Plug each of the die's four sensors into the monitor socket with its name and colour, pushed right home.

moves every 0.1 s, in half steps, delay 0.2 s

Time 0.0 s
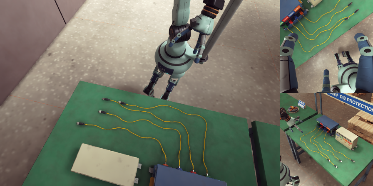C560 R560612367472588462480533592142t500418647i571541647m429541647e560564477

hold
R500494500
R500478500e500480500
R500460498e502462502
R499452496498500500500e502452502
R499460496e502454502
R502468502e504456501
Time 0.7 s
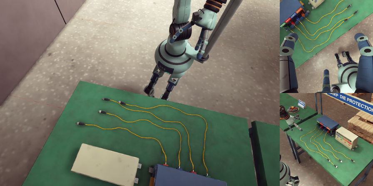C560 R560605367471588462479533592142t500418647i571541647m429541647e561560477

R502486502502500500500e504470499
hold
R500504502
R503498506
hold
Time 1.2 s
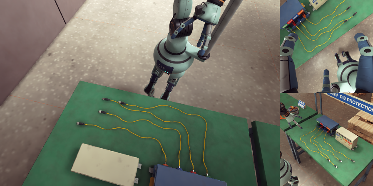C560 R560601367471588462480533592142t500418647i571541647m429541647e562551477

hold
B505500506
B517500521
B530500539
B540501551
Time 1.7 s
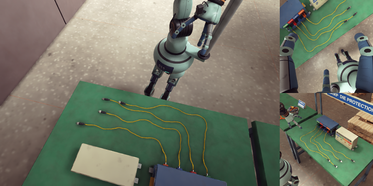C560 R561600367471588462479533592142t500418647i571541647m429541647e561551477

B543501553
B537501546
B524500531
hold
hold
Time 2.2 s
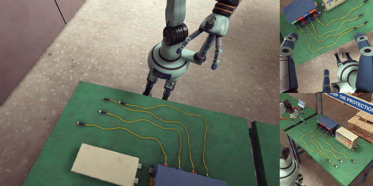C560 R564600349478588458464533587142t500418647i571541647m429541647e547551458

hold
hold
hold
hold
hold
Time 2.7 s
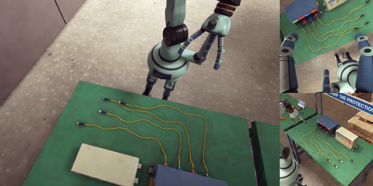C560 R565600348479588457462533586142t500418647i571541647m429541647e545551456

R491508495497512490500t500502500i498499500m502499500
R480516489491524479500t500512500i490494500m510494500
R471522484488532471500m510494500
R468524484488538469500t500511500i491495500m509495500
R465526483485542466500t500507499i491495499m509495499
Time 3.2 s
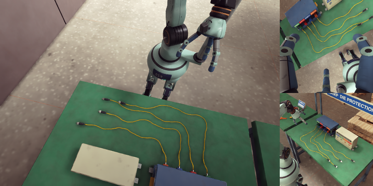C560 R563603346483588456476540589134t500425647i565537647m435537647e547551458

R463530481481546464500t500506500i491495500m509495500
R463530483481546464500t500505500i491495500m509495500
R461530483481548464500t500506500i490494500m510494500
R461532481479548467500t500507500i490494500m510494500
R459536481477550467500t500508500i490494500m510494500
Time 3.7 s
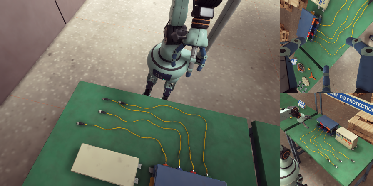C560 R554610342492585449523552582108t500436647i553531647m447530647e557551461

R455540482477552467500t500508500i490494500m510494500
R451542479477554467500t500508500i490494500m510494500
R448542477475552469500t500508500i490494500m511494500
R444542477474552471500t500508500i489494500m511494500
R442544478474552471500t500511500i489494500m511494500
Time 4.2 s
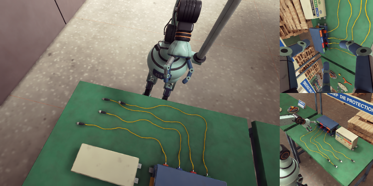C560 R540621335489575435577548542076t500448647i537521647m463521647e565551459

R440542478472552472500t500512500i489494500m511494500
R438542476470550472500t500512500i489494500m511494500
R438542474468550472500t500512500i490494500m510494500
R436540477466548470500t500513500i495497500m505497500
R440538478465546469500t500513500i496498500m504498500
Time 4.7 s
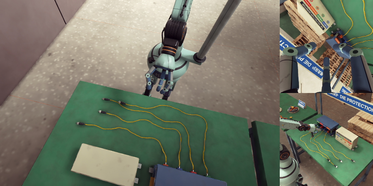C560 R524632328474561425596526488042t500464647i522513647m478513647e565548448

R444538477463544467500t500507500i498499499m502499499
R447538479461544465500t500510496i485491493m515491493
R447540479461544463500t500504500i499499500m501499500
R447540481460544461500t500510496i489494494m511494494
R447540481460544461500t500500502i506504503m493504503
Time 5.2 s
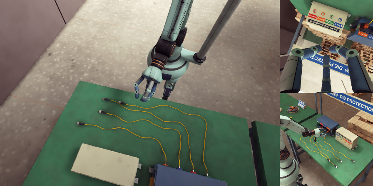C560 R508642322458546422583485446016t500480645i512507644m488507644e558547427

R447540483461544463500i505503502
R445544483459546463500
R443546484459548463500
R443546484459548465500t500499500
R441546486459548467500
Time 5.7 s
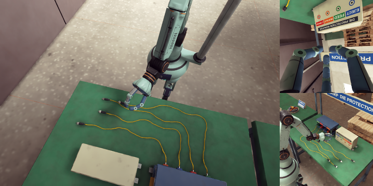C560 R492654318440536428541437434021t500482647i515509646m484509646e548553403

R440548488459550469500
R438550490458552472500
R440550492456550474500
R441552494456552476500
R443550494457552478500
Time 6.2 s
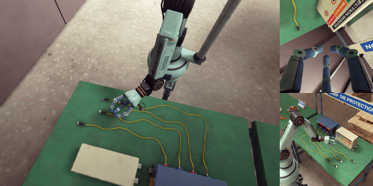C560 R475667315420532448491410458022t500481647i516509646m483510647e539566383

R445552494455552478500
R447552495455550480500
R449552497455550482500
R451550497455550482500
R453552496453550482500
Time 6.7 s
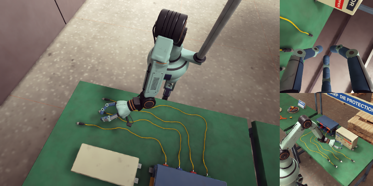C560 R459681315409533477464407510022t500481647i516509646m483510647e533581368

R455552494451548485500
R456550492452546487500
R458546492452546487500
R460542491454542488500
R466536489460536489500
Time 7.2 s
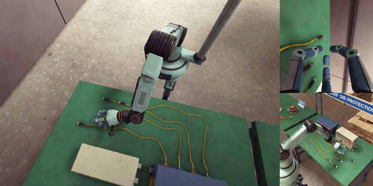C560 R446696314410543504469430565022t500481647i516509646m483510647e526597359

R470528490467528493500
R477522491473522494500
R483514494479516495500
R492506497490510497500
hold
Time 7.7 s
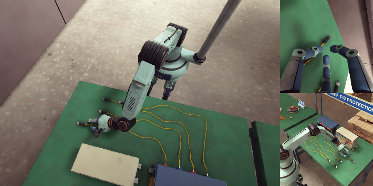C560 R438705312416553514488458590022t500481647i516509646m483510647e520607357

R500502500
R500500500
R496500501
R482504504500498500500
R465510509
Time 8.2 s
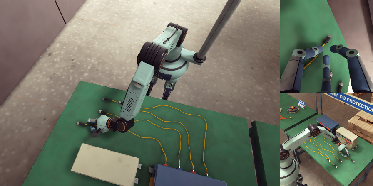C560 R438705312417554515490460591022t500481647i516509646m483510647e519609356

R455514510500496500500
R451516513
R455522512498494502500
R459528512498494502500
R475526506500496500500
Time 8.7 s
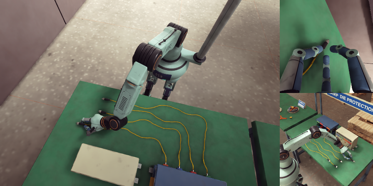C560 R427708314417554513488460591022t500481647i516509646m483510647e514612358

R486520502
R496514501
R500510500
R502508500
R500508500
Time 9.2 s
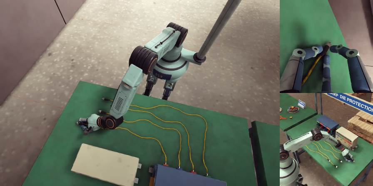C560 R422714315416554510486461591021t500481646i516509646m485510646e510617359

hold
Rt500498501m497498501
Rt500503501i496498500m502496501
R502506500
R502506498t500504501m503496500
R502506498t500504500i496497500m503495500
Rt500501500i499499500m501497499
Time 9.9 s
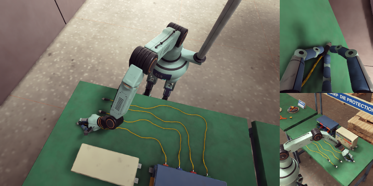C560 R422714315416554510486461591016t500485646i514508647m488510647e510618359

Rt500503498i494496497m505495497
Rt500506497i491495495m508493495
Ri491495495m509492495
Rt500506497
hold
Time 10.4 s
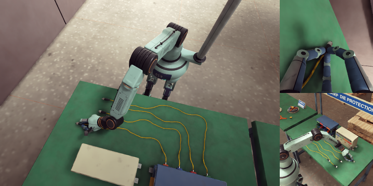C560 R423715315416554510486461591006t500489645i508505645m491508646e510618358

Rt500506497i495497497m507493495
Ri502501500
hold
R500502500
Ri502502500
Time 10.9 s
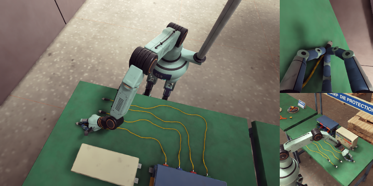C560 R423715315416553510486461591004t500489645i508504644m492507646e510618358

Ri502502500
Ri502502500m505492496
Ri502501500
hold
hold
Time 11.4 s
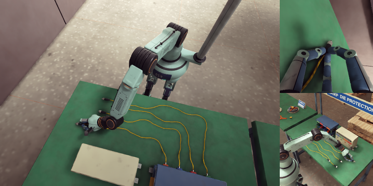C560 R423715315416554510486461591007t500490645i511507644m493508645e510618358

hold
R502490500
R504478499500498500500
R510464497500492500500
R519458493500484500500
R529458492500474500500
R535460491502468500500
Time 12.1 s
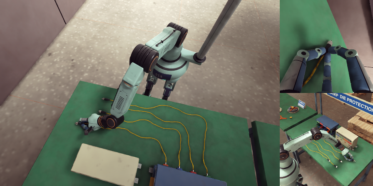C560 R423712315416554509485461591008t500489645i512507644m493508645e511613359

R539466489502464500500
R542472486500464498500
R544478486500464498500
R546480485502464500500
R548484485502464500500
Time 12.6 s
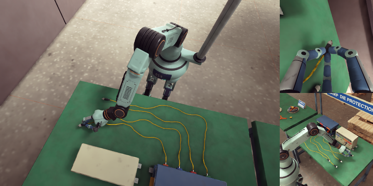C560 R432701311417554486460460583008t500489645i512507644m493508645e516597365

R550488483500464498500
R550490483500464498500
R550492483500464500500
R552496483500462500500
R552498481502462500500
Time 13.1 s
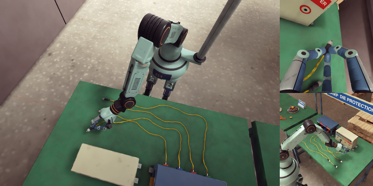C560 R447696305428555457433460562007t500489645i512507644m493508645e519587370

R550500481502464498500
R548502479500464498500
R546504479500464500500
R544506480500464500500
R536508481500464500500
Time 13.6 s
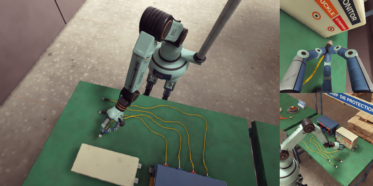C560 R460695300445555437417461538007t500489645i512507644m493508645e520583373

R526510482500468500500
R514510486500476498500
R507508491500482498500
R501504496500490500500
hold
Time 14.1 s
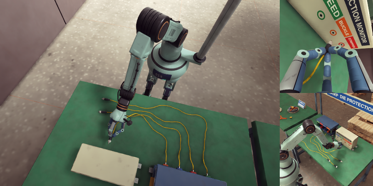C560 R471698294468555423408461509007t500489645i512507644m493508645e517585374

R500500500
hold
hold
R499500496
R497500490500498500500
R496500488
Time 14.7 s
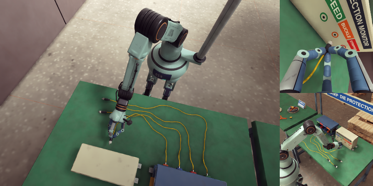C560 R471698294472555422408461505007t500489645i512507644m493508645e516585374

R495500491
R495500491
R496500488
R498500488
R498500488
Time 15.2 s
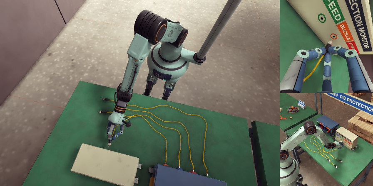C560 R470698291473556421408461505007t500489645i512507644m493508645e515587373

R496498488
R497500490
R497500490
R496500488
R498500488
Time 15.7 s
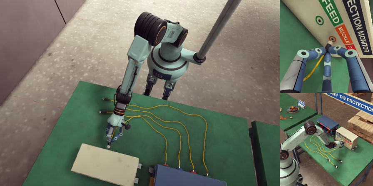C560 R470698288473555421408461505007t500489645i512507644m493508645e515588372

R499500490
R497498490
R496498488
R496498484
R496498482500500500500
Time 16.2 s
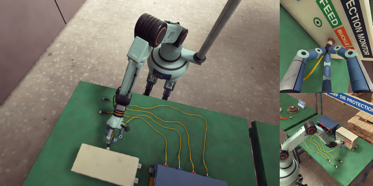C560 R469698286473556422408461505008t500489645i512507644m493507646e515589371

R495498480
R493498479i502501500m505494497
R492500475
R495502477
R500502498500500500500i502501500
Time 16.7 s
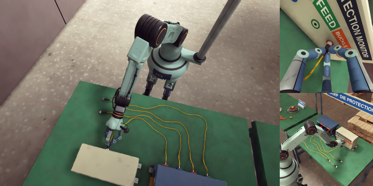C560 R468698283473556422408461504008t500489645i513507644m492507646e516589370

R500502498i502501500
Rt500504498i502501499
Ri502501500
Ri502501499
Ri503502500
